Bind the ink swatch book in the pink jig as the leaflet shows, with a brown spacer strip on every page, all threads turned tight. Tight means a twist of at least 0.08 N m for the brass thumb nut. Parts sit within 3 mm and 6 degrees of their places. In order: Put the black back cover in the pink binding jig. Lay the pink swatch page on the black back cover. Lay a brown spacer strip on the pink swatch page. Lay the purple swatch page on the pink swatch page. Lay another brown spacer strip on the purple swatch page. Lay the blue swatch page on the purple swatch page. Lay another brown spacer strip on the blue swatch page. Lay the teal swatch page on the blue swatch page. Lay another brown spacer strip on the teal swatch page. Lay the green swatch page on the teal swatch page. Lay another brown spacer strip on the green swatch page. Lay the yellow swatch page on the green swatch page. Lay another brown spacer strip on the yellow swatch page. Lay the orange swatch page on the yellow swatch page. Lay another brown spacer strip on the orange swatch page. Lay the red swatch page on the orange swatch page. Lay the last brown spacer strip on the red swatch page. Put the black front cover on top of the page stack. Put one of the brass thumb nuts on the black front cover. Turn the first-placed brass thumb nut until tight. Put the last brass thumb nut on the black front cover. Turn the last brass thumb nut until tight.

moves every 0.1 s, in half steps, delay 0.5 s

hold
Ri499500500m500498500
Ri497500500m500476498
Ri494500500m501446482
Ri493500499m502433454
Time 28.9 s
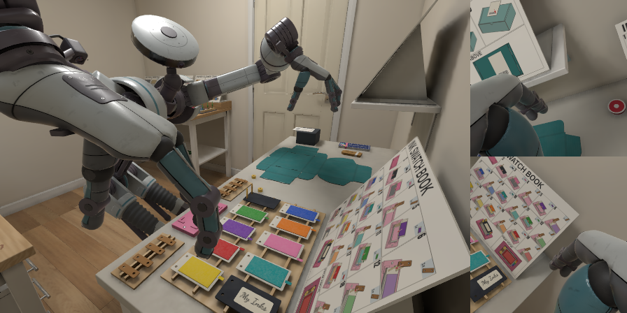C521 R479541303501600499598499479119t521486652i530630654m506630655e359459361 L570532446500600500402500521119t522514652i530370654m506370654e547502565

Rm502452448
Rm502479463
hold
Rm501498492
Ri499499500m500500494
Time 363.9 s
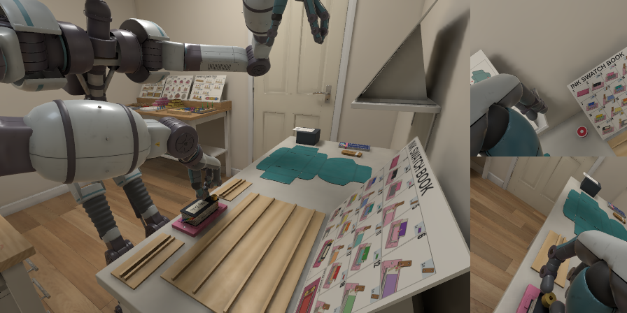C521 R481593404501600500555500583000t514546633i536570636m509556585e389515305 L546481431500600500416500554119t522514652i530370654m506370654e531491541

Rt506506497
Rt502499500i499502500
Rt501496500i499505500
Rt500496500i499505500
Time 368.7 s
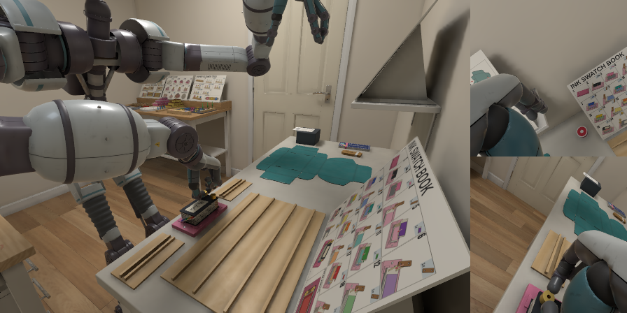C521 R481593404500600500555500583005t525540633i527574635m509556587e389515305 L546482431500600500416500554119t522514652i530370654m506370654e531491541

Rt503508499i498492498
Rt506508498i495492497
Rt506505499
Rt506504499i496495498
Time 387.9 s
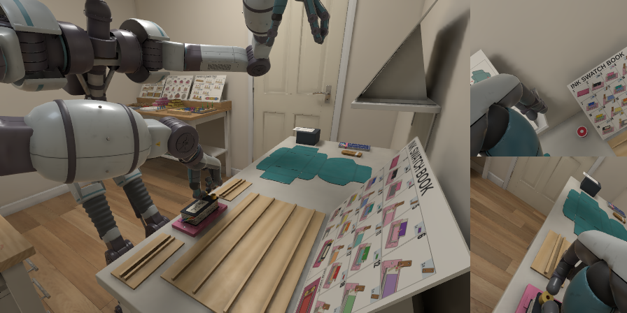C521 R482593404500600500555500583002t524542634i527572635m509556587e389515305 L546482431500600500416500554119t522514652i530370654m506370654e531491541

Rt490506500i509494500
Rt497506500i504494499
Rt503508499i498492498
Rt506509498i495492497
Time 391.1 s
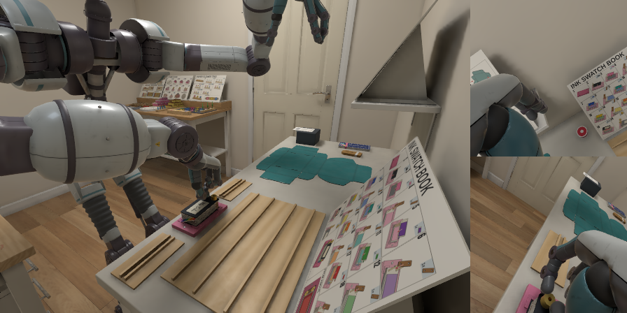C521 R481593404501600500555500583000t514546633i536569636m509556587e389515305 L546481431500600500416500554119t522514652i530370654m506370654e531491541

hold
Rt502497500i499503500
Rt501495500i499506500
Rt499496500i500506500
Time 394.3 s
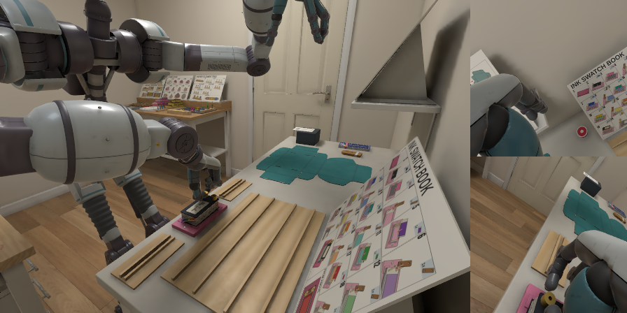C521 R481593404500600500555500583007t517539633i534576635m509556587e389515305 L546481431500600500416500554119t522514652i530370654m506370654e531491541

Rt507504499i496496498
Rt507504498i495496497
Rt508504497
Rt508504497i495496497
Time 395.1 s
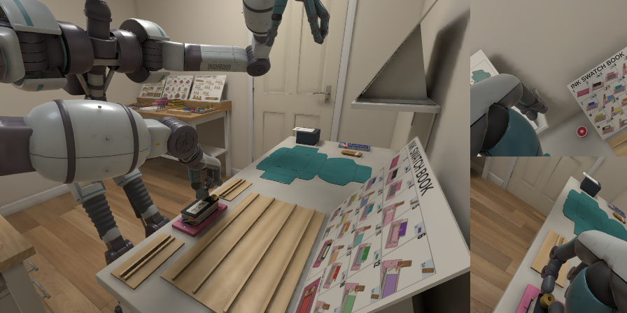C521 R481593404501600500555500583000t516545634i535570636m509556587e389515305 L546481431500600500416500554119t522514652i530370654m506370654e531491541

Rt501497500i499504500
Rt501496500i500506500
Rt499497500i501504500
Rt494499500i506501500
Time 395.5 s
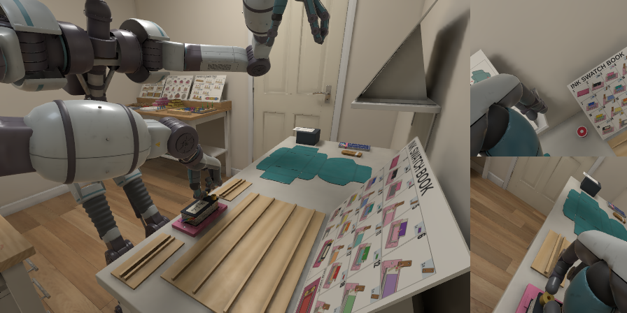C521 R481593404500600500555500583001t523542633i528572635m509556587e389515305 L546482431500600500416500554119t522514652i530370654m506370654e531491541

Rt489502500i510497500
Rt488505500i511495500
Rt492506499i507494499
Rt499507499i501494499
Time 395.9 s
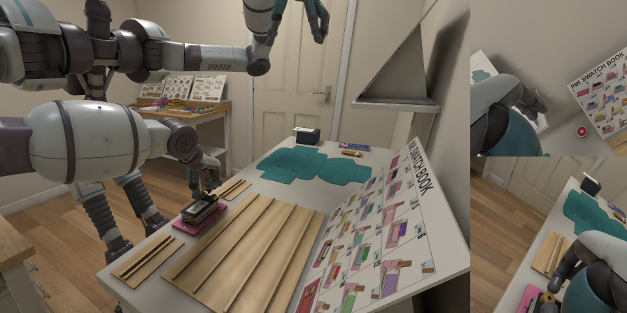C521 R481593404500600500555500583006t525539633i527575635m509556587e389515305 L546482431500600500416500554119t522514652i530370654m506370654e531491541

Rt504508499i496492498
Rt506508498i494492497
Rt506505499i496495498
Rt506504498
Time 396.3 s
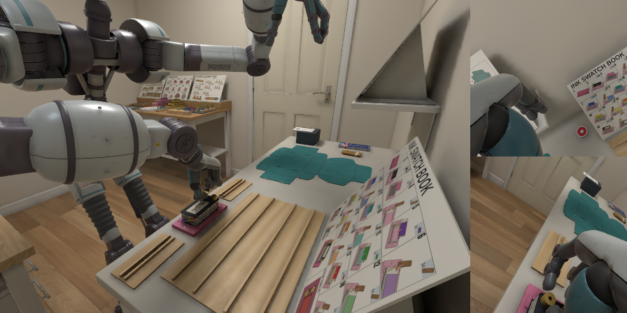C521 R481593404500600500555500583005t515540633i537575635m509556587e389515305 L546481431500600500416500554119t522514652i530370654m506370654e531491541

Rt507504498i496496497
Rt508503498i495496497
Rt509504497i495496497
Rt509504497i495496497
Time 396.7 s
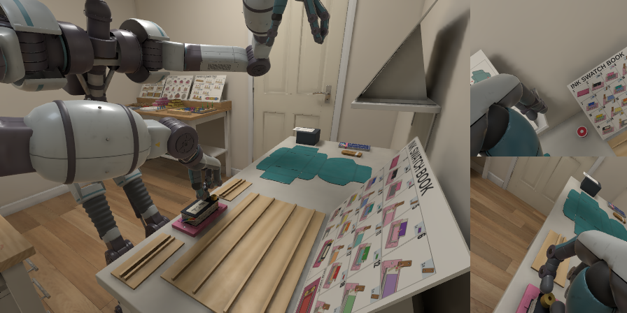C521 R481593404501600500555500583000t513547633i537569635m509556587e389515305 L546481431500600500416500554119t522514652i530370654m506370654e531491541

Rt509505497i496495497
Rt508506496
Ri499495498
Rt502498499i499503500
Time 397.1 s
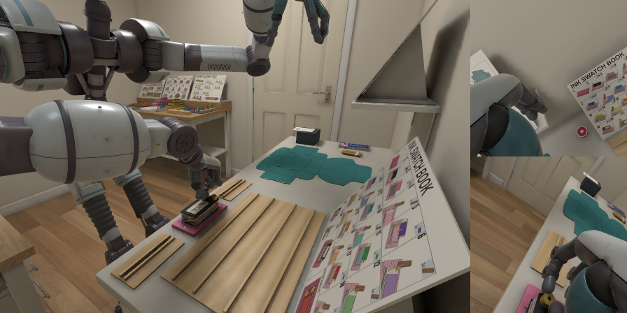C521 R481593404501600500555500583000t516545633i534571636m509556587e389515305 L546482431500600500416500554119t522514652i530370654m506370654e531491541

Rt501496500i499506500
Rt500496500
Rt496498500i504503500
Rt490501500i509499500
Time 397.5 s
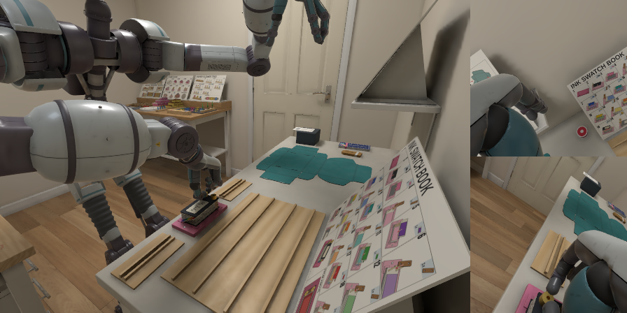C521 R482593404500600500555500583002t523542634i527572635m509556587e389515305 L547482431500600500416500554119t522514652i530370654m506370654e531491541

Rt488504500i512495500
Rt490505500i509494500
Rt496506499i503494499
Rt502508499i497493498
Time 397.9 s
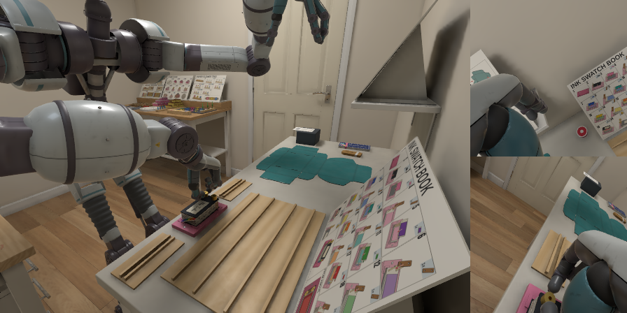C521 R481593404500600500555500583007t525539633i526577635m509556587e389515305 L546482431500600500416500554119t522514652i530370654m506370654e531491541

Rt506509498i495492497
Rt507506499
Rt506504499i496495498
Rt507503499i496496498
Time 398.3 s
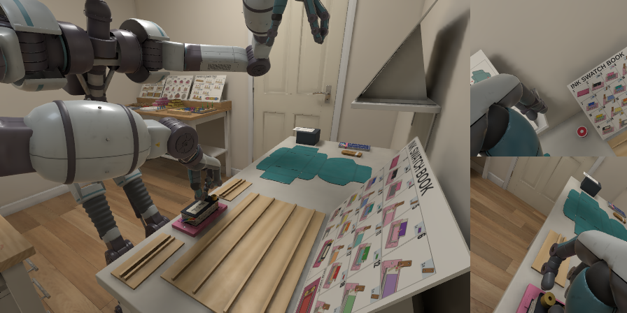C521 R481593404500600500555500583003t513541633i538573635m509556587e389515305 L546481431500600500416500554119t522514652i530370654m506370654e531491541

Rt507503498i495496497
Rt508504498i495496497
Rt509504497
Rt509505497i496495497
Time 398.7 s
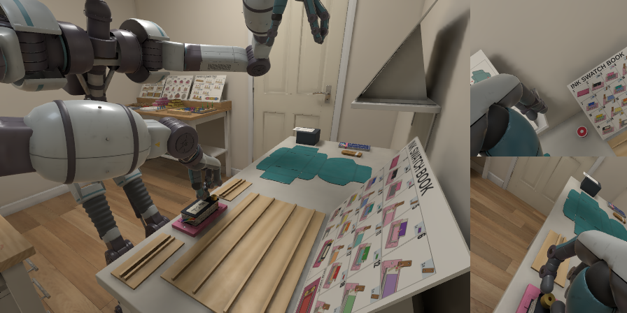C521 R481593404501600500555500583000t513547633i537569635m509556587e389515305 L546481431500600500416500554119t522514652i530370654m506370654e531491541

Rt508506497i497495497
hold
Rt503499499i499502500
Rt502496499i499505500
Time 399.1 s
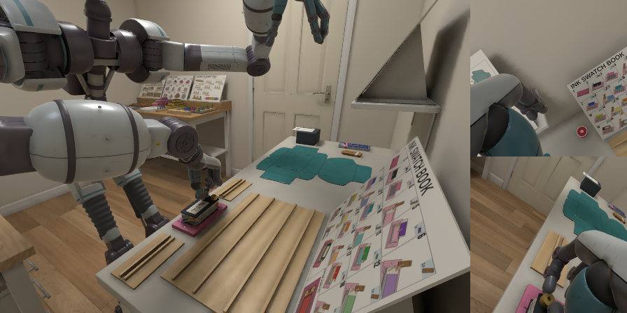C521 R481593404501600500555500583000t517544634i532571636m509556587e389515305 L546482431500600500416500554119t522514652i530370654m506370654e531491541

Rt501495499i499506500
Rt498497500i502504500
Rt492499500i507500500
Rt488503500i511496500
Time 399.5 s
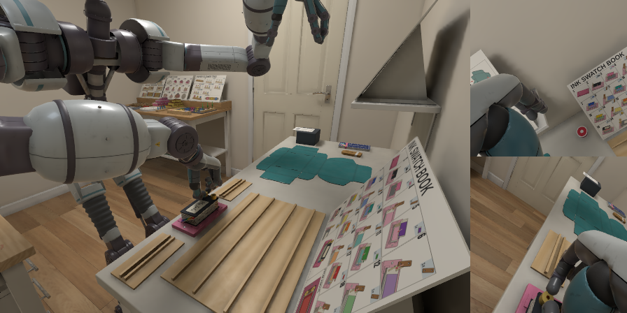C521 R481593404500600500555500583001t524542634i527572635m509556587e389515305 L546482431500600500416500554119t522514652i530370654m506370654e531491541

Rt488505500i510494500
Rt493506500i505494499
Rt500507500i499494499
Rt505509499i495492498
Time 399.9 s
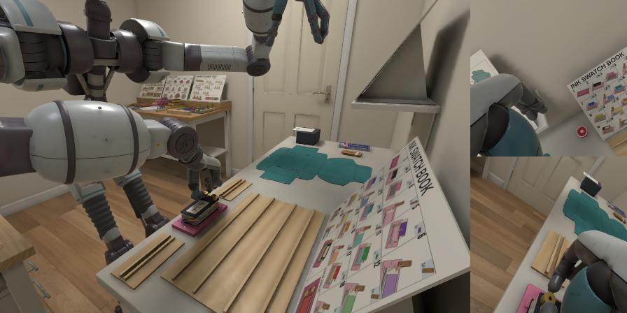C521 R481593404500600500555500583008t525538632i527577635m509556587e389515305 L546482431500600500416500554119t522514652i530370654m506370654e531491541

Rt506508498i495493497
Rt506504499i497495498
Rt507504498i497496497
Rt508503498i496496497
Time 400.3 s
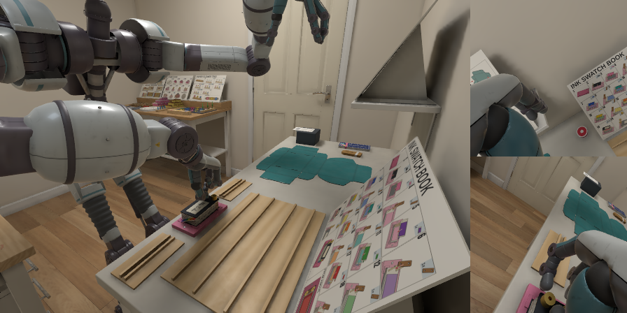C521 R481593404500600500555500583001t511542633i539572635m509556587e389515305 L546481431500600500416500554119t522514652i530370654m506370654e531491541

Rt508504497i495496497
Rt508504497i495496497
Rt509505497i496496497
Rt509506497i497495497
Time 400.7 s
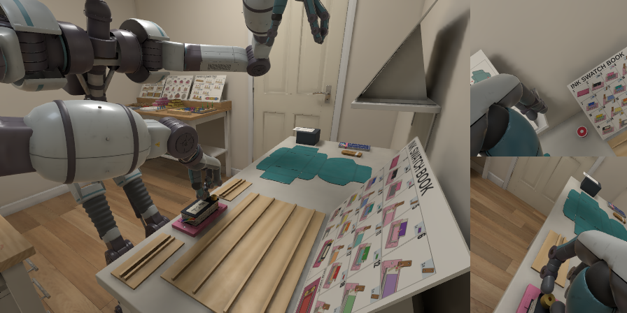C521 R481593404501600500555500583000t513547633i536569635m509556587e389515305 L546481431500600500416500554119t522514652i530370654m506370654e531491541

Rt508506497i498495498
hold
Rt502498499i499503500
Rt501495499i499506500
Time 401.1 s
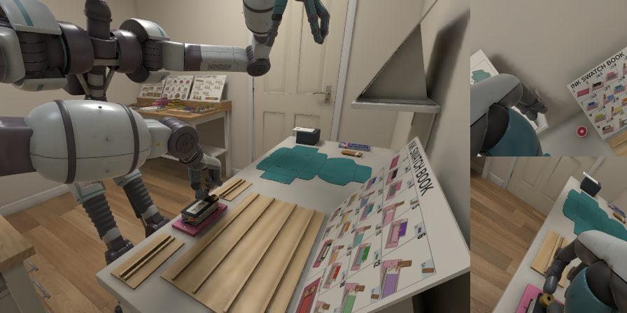C521 R482593404500600500555500583000t517543634i531571635m509556587e389515305 L547482431500600500416500554119t522514652i530370654m506370654e531491541

Rt499496499i500506500
Rt495498500i505503500
Rt490502500i510498500
Rt488504500i512495500
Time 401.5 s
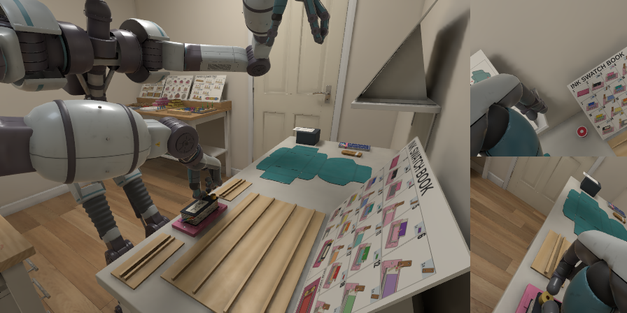C521 R481593404500600500555500583002t524542634i527572635m509556587e389515305 L546482431500600500416500554119t522514652i530370654m506370654e531491541

Rt491506500i508494500
Rt497506500i501494499
Rt503508499i496492498
Rt506508498i494492497
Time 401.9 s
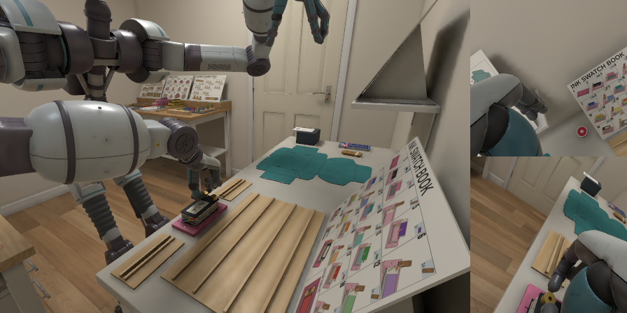C521 R481593404500600500555500583008t523538632i528578635m509556587e389515305 L546481431500600500416500554119t522514652i530370654m506370654e531491541

Rt506505499i496494498
Rt506504499
Rt507503498i497496497
Rt508503498i496496497
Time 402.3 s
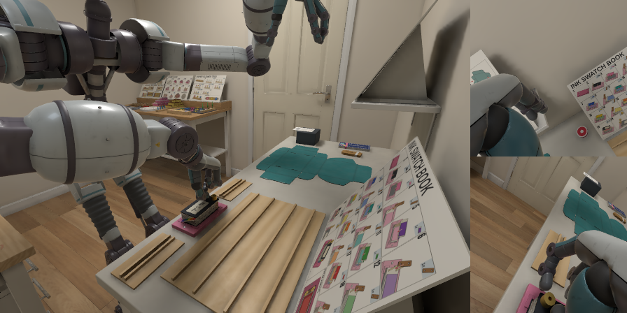C521 R481593404500600500555500583000t512544633i539571635m509556587e389515305 L546481431500600500416500554119t522514652i530370654m506370654e531491541

Rt509503498i495496497
Rt509504497i495496497
Rt509505497i496495497
Ri497495497
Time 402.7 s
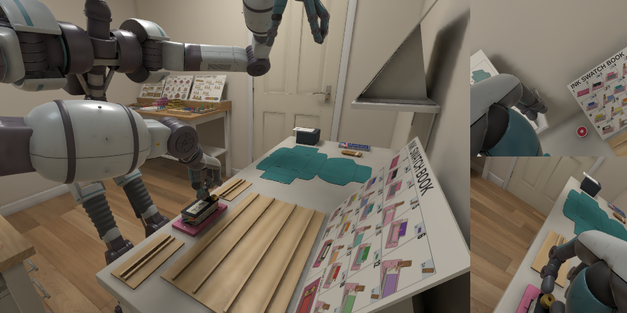C521 R481593404501600500555500583000t514547633i536569635m509556587e389515305 L546481431500600500416500554119t522514652i530370654m506370654e531491541

Rt506506497
Rt502499500i498502500
Rt502496499i499505500
Rt500495499i499506500
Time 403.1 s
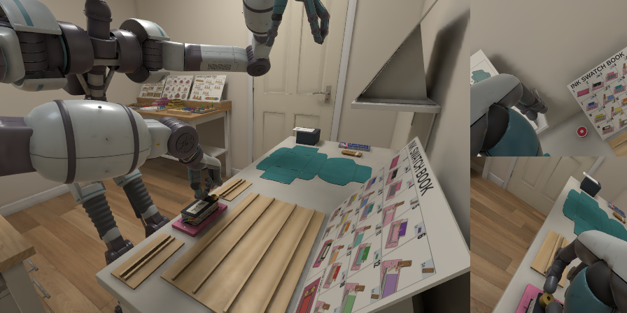C521 R482593404500600500555500583000t519543633i531572636m509556587e389515305 L547482431500600500416500554119t522514652i530370654m506370654e531491541

Rt497497500i503504500
Rt491500500i508500500
Rt488504500i511496500
Rt489505500i510494500
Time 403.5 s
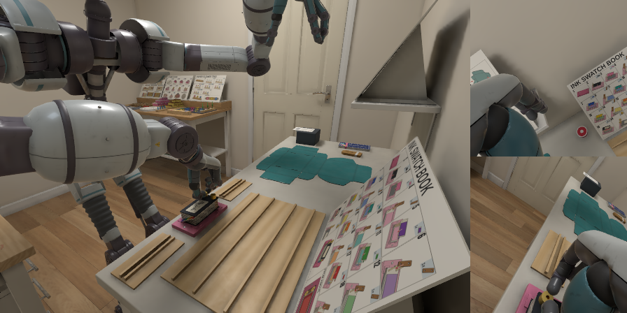C521 R481593404500600500555500583002t525542633i527572635m509556587e389515305 L546482431500600500416500554119t522514652i530370654m506370654e531491541

Rt495506500i504494499
Rt502507499i499493498
Rt506509499i495492498
Rt506506499
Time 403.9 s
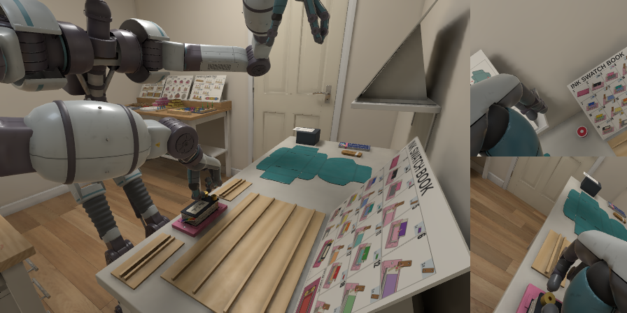C521 R481593404500600500555500583008t521538633i530577635m509556587e389515305 L546481431500600500416500554119t522514652i530370654m506370654e531491541

Rt506504499i496495498
Ri496496497
Rt507504498
Rt508504497i495496497
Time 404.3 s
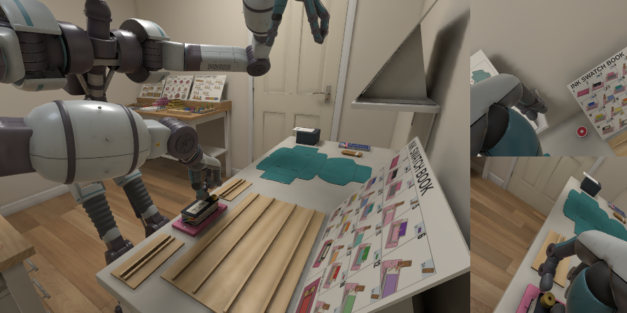C521 R481593404500600500555500583000t512545632i538570634m509556587e389515305 L546481431500600500416500554119t522514652i530370654m506370654e531491541

Rt509504497i495496497
Rt509505497i495496497
Rt509506497i497495497
hold
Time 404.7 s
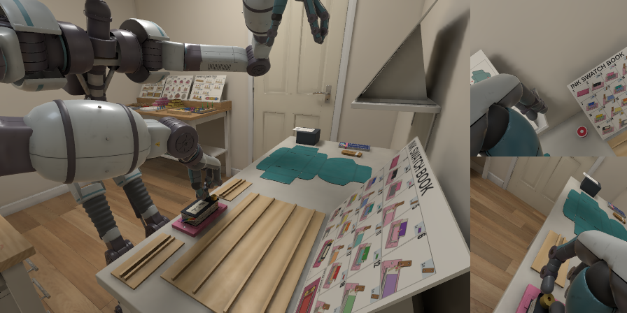C521 R481593404501600500555500583000t514545633i535569636m509556587e389515305 L546481431500600500416500554119t522514652i530370654m506370654e531491541

Rt504499499i499501500
Rt502497499i499504500
Rt502495499i499506500
Rt499497500i501504500
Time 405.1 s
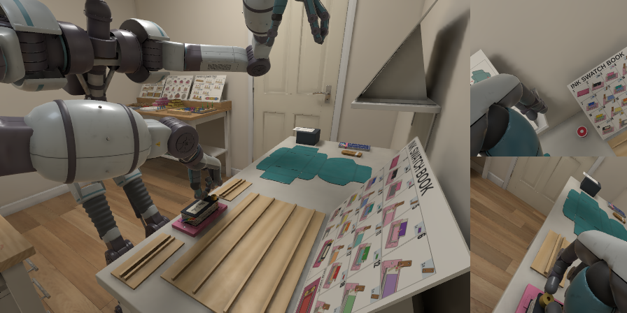C521 R482593404501600500555500583001t520542634i529572635m509556587e389515305 L547482431500600500416500554119t522514652i530370654m506370654e531491541

Rt493499500i506501500
Rt488502500i510497500
Rt487505500i511495500
Rt492506500i506494500
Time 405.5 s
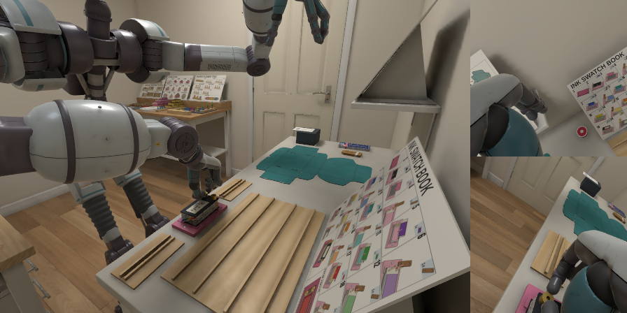C521 R481593404500600500555500583004t525541633i527573635m509556587e389515305 L546482431500600500416500554119t522514652i530370654m506370654e531491541

Rt499507500i500494499
Rt505508499i496492498
Rt506508498i495492497
Rt506504499i497495498
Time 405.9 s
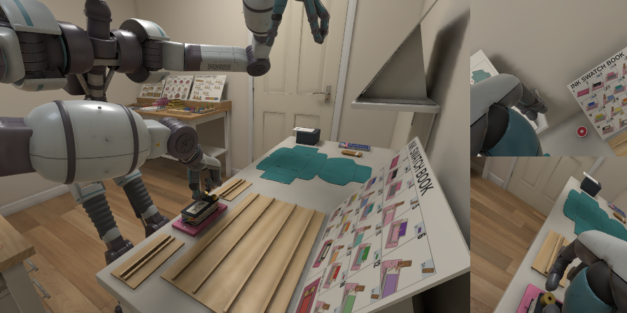C521 R481593404500600500555500583007t519539633i533576635m509556587e389515305 L546481431500600500416500554119t522514652i530370654m506370654e531491541

Ri496495497
Rt507503498i496496497
Rt508503498i495496497
Rt509504497
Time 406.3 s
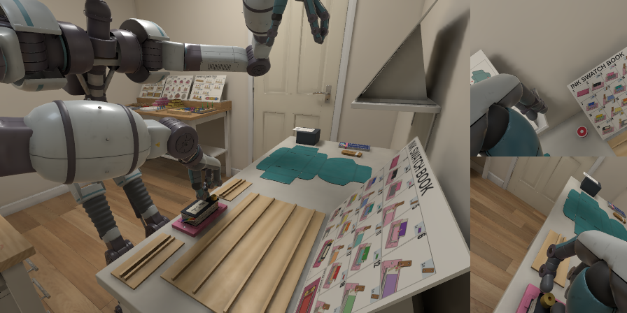C521 R481593404500600500555500583000t513546633i537569635m509556587e389515305 L546481431500600500416500554119t522514652i530370654m506370654e531491541

Rt509505497i496495497
Rt509505497i496495497
Rt509506497
hold
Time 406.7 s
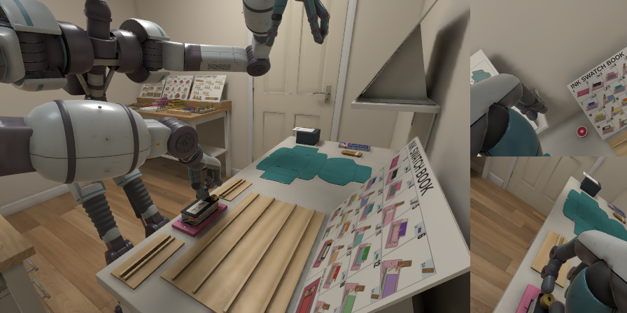C521 R481593404501600500555500583000t515545633i535570636m509556587e389515305 L546481431500600500416500554119t522514652i530370654m506370654e531491541

Rt504505497i500497498
Rt502499498i500502499
Rt501495499i499506500
Rt501495500
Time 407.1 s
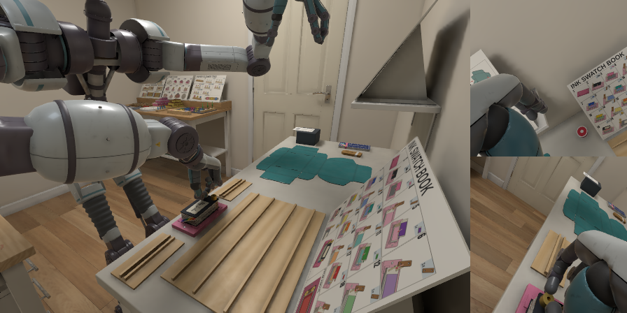C521 R482593404500600500555500583001t520543633i529572636m509556587e389515305 L547482431500600500416500554119t522514652i530370654m506370654e531491541

hold
Rt499499501i500502500
Ri501501500
Rt501500500i500499500
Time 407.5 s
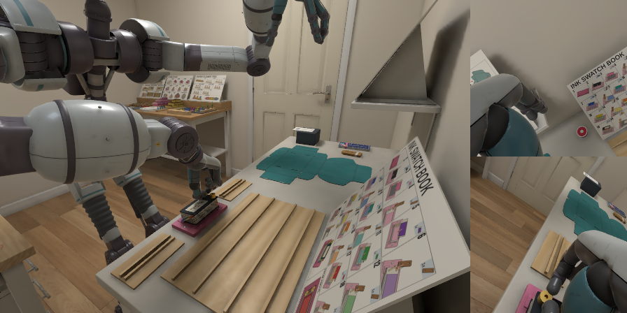C521 R481593404500600500555500583001t524542633i527572635m509556587e389515305 L546482431500600500416500554119t522514652i530370654m506370654e531491541

Rt501500500i499500500m500499502
Rt499500500i499501500m500499505
Rt499500500m500499506
R500502500504502498500t499503500i500497500
R496504498515502492500t500505500i501495500
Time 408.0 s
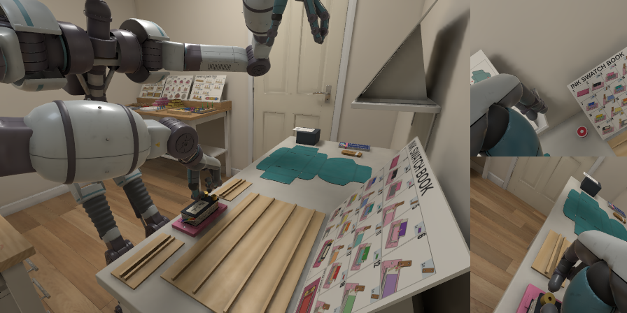C521 R481593404500600500555500583009t524537633i527578635m509556587e389515305 L546481431500600500416500554119t522514652i530370654m506370654e531491541

R494506497521502488500
R496504496t500499500i500495500
Rt501502499i501496498m500500499
Rt502508496i502490495m500499496
Rt502515493i503486492
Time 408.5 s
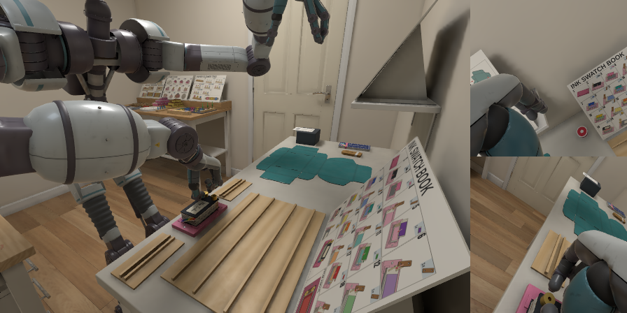C521 R481593404501600501556499583008t524538633i526578635m509555592e388516305 L547481431500600500416500554119t522514652i530370654m506370654e531491541

Rm500500496
R498504498t502516493i502486493m500500496
R498506498500502500500m500500496
R500508498500508500500m500500496
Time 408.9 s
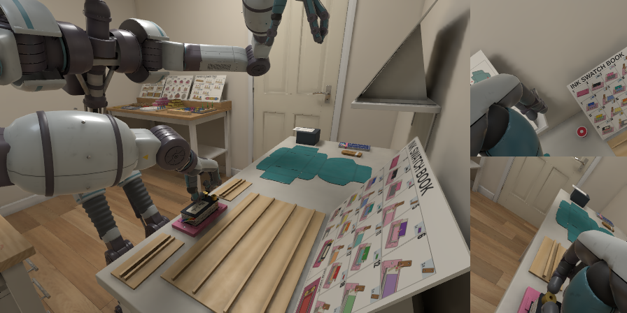C521 R481593404507599510556488582004t524540633i527574636m509555593e382518304 L546481431500600500416500554119t522514652i530370654m506370654e531491541

R500508498500518500500m500500496e486504499
R500508496500524500500e480510500
R500508496500528500500m500500496e476520502
R498508498500530500500e474528503
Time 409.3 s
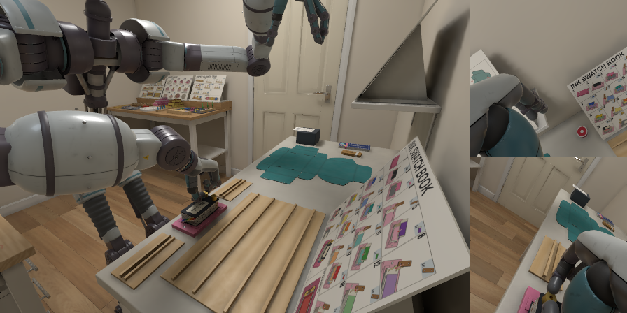C521 R481594404506599510556488582002t524541632i527573634m509554588e382518304 L546481431500600500416500554119t522514652i530370654m506370654e531491541

R498508498500530500500
R498508498500524500500m500502498
R500508498500514498500
hold
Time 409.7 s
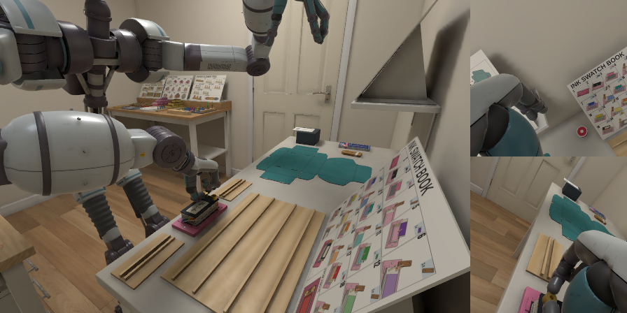C521 R481594404507599509564488576002t523542632i527573635m509554583e380519304 L546481431500600500416500554119t522514652i530370654m506370654e531491541

hold
R500508498500512500500
R498508498500524500500
R498508498500530500500
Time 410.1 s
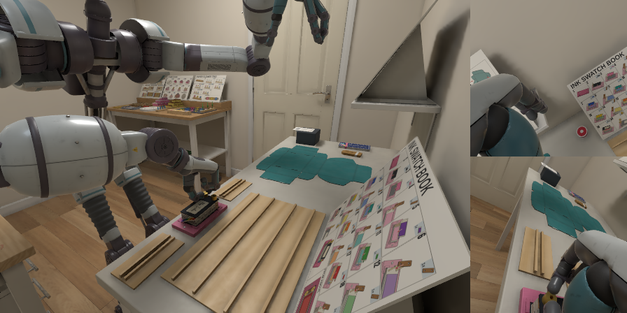C521 R481594403509599507578489562001t522542632i527573634m509555579e375524305 L546482431500600500416500554119t522514652i530370654m506370654e531491541

R498508498500528500500
R498506498500518500500
hold
hold
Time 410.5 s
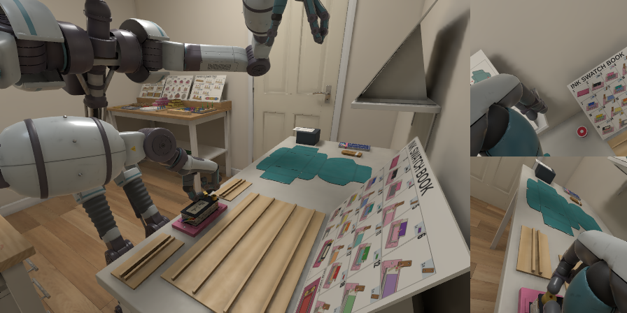C521 R481594403510599507581488558002t522542632i527572634m509556578e374526306 L546481431500600500416500554119t522514652i530370654m506370654e531491541

Rt507515493
R500506498500504500500
R498508498500514500500
R498506500500524500500
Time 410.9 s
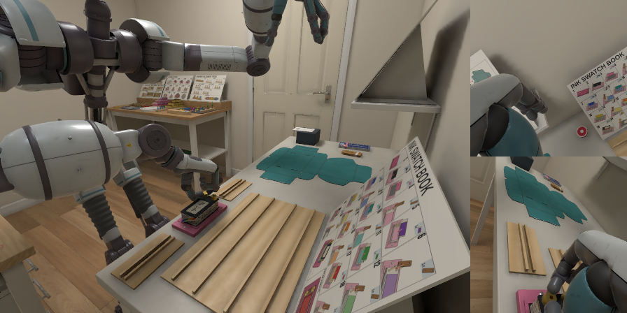C521 R481594403510599505590488543002t521542632i527573634m509556578e371532308 L546481431500600500416500554119t522514652i530370654m506370654e531491541

R498506500500520500500
hold
hold
hold
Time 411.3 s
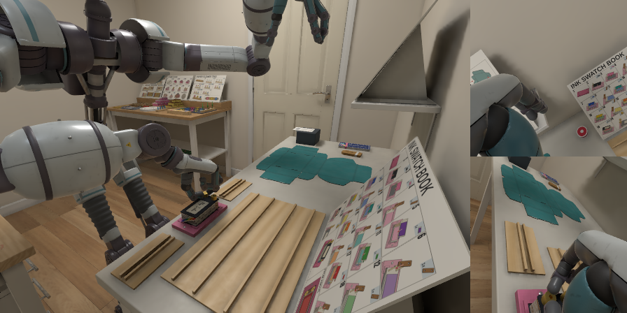C521 R481594403511599505591488540002t522542632i527572634m509556578e371533308 L546481431500600500416500554119t522514652i530370654m506370654e531491541

R498506502500496500500t505512495i502490495
R498504502500494500500t502504499i501496499
R500502502t500499500i500500501
R500502502500498500500i500501500
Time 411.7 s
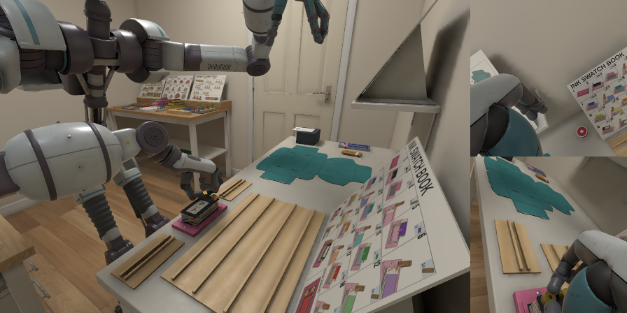C521 R481594403511599504594488531002t522542632i527572634m509556578e370537310 L546481431500600500416500554119t522514652i530370654m506370654e531491541

R498500502t500499500
R498496500t501499500i500501500
R500482500t500497500i499503500e506486495
R500466500500502500500t501493500i499508499m500499504e509480491
R500448498500508502500t501490501i498511500m500498509
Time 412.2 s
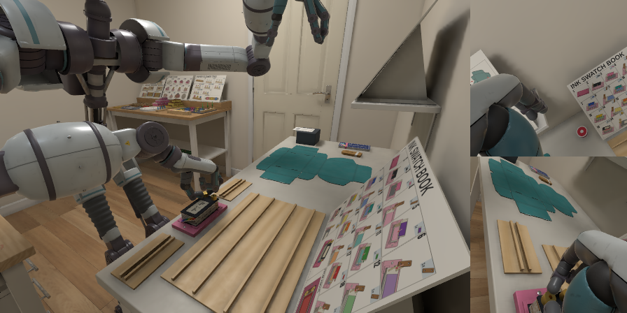C521 R481594403511599504593488533002t522542632i527573635m509556578e370536309 L546482431500600500416500554119t522514652i530370654m506370654e531491541

R500436496499516506500t502490500i498512500m500498509
R499418486497522508500t502490502i499511501m500499509
R494412477497524510500t500489507i498510506
R486424461499524510500t498490510i498507508m500500504e504454483
